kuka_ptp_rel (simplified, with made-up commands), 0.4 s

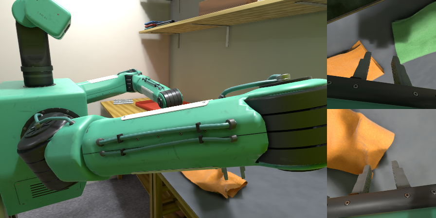R joints 115 50 -117 118 -94 73 17, 555 -247 69, 23 -6 -97, 74 -64 21, 40. L joints 97 19 -94 112 85 -94 59, 497 17 72, 18 13 -97, 53 82 21, 40. Torso joints 492. Base. Camera 60 -707 443, 46 85 -25, 88 -47 0

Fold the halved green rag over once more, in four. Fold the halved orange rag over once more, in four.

R: PTP_REL {A1 -1.34, A2 -2.07, A3 1.17, A4 -5.09, A5 5.87, A6 2.14, A7 10.32}
R: GRIP(48.7)
L: PTP_REL {A1 -1.45, A2 3.94, A3 1.70, A4 -0.98, A5 3.15, A6 1.12, A7 6.33}
L: GRIP(47.9)
